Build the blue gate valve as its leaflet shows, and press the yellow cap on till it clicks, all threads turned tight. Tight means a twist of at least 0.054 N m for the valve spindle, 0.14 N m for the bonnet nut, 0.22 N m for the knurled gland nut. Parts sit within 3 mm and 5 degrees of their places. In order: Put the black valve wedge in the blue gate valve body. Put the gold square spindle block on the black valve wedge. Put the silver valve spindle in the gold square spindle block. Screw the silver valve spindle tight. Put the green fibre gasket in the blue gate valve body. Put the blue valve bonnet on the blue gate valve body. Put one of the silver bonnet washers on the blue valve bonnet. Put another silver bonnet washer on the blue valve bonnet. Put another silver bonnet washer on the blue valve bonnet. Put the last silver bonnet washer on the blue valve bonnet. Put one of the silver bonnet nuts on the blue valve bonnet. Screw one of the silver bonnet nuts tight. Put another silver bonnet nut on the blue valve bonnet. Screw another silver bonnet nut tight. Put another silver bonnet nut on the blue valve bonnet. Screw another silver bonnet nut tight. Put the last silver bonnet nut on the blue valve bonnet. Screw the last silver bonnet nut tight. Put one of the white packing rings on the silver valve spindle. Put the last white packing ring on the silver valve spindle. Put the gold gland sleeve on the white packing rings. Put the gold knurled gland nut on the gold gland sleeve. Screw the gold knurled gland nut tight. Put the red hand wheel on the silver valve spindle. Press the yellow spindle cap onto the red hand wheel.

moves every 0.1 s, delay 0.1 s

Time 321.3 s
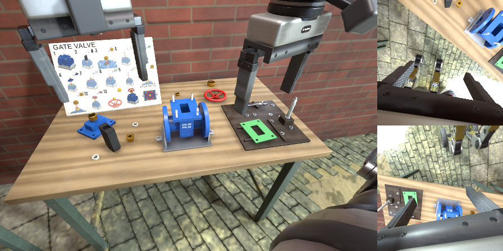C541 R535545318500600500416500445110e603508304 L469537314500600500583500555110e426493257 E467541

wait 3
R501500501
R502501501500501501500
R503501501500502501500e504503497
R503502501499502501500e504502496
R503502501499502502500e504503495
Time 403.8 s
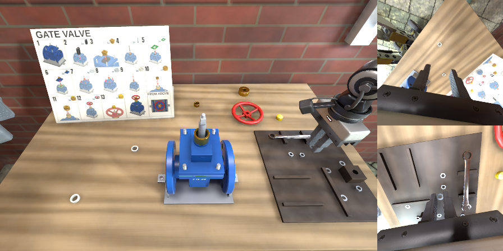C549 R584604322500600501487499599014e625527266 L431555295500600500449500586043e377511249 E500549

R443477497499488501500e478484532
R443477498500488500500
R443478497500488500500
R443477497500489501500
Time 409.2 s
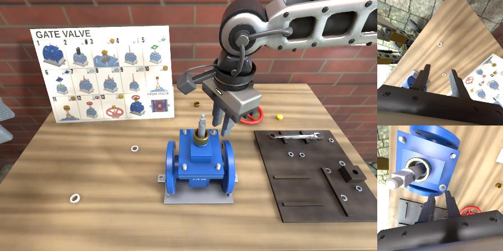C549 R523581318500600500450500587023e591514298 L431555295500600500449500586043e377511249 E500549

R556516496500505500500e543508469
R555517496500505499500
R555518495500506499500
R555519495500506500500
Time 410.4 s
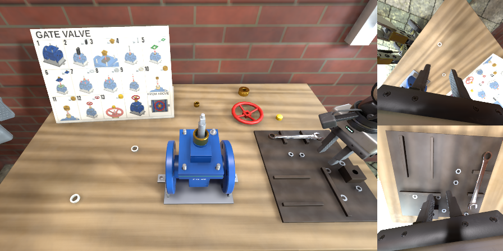C549 R591603313500600500471500596027e629529254 L431555295500600500449500586043e376511249 E500549

R515519499
R505511500
hold
hold
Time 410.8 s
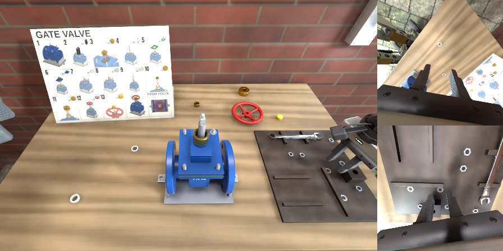C549 R602612312500600500472500596027e630531251 L431555295500600500449500586043e377511249 E500549

hold
hold
R500505500e500498503
R500510500e500499504
R500513500e500501505
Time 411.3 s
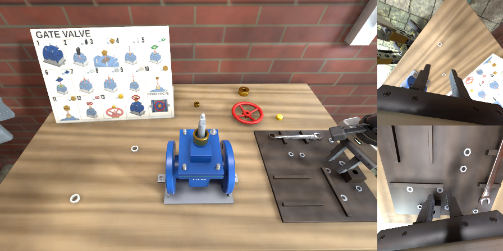C549 R602613312500600500472500596027e630531252 L431555295500600500449500586043e377511249 E500549

R499514500e499501505
R499512500e499500505
R500509500
R500507500
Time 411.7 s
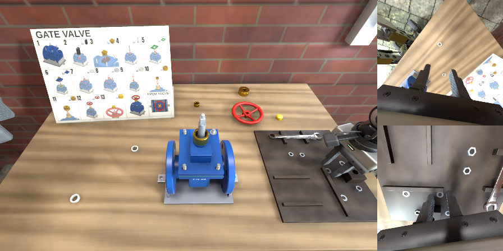C549 R601618312500600500472500596027e629531254 L431555295500600500449500586043e377511249 E500549

R500504500
R500502500
R500501500500500500484
hold
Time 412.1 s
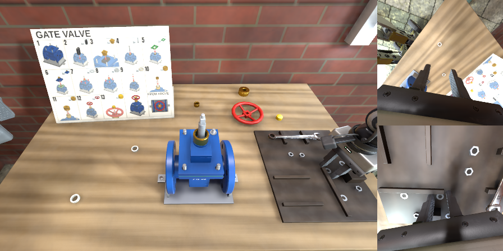C549 R601620312500600500472500596027e629531255 L431555295500600500449500586043e377511249 E500549

hold
hold
hold
hold
R499490497
